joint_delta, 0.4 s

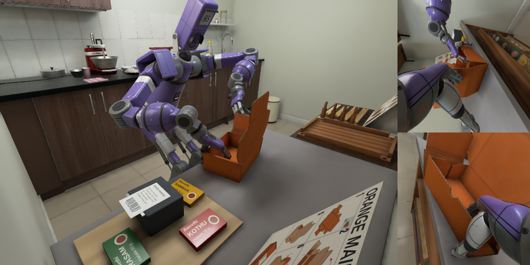R joints 56 63 -21 101 76 -63 -17, 524 -328 778, 0 -2 -100, 83 56 -1, 73, tips 15 3 125, 21 90 126, 4 91 125, -12 91 122. L joints 136 34 -114 124 24 -37 26, 523 -38 879, 72 -5 -70, 0 100 -6, 96, tips 15 12 123, 21 -106 124, 4 -106 126, -13 -107 122. Torso joints 307. Base. Camera 889 -926 1238, -54 73 -43, 81 59 0

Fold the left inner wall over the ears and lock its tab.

R514484477478484475500502t500500500i500501500m499504503r500500500 L546390461290676679438500t500499500i500502501m500500500r501502500
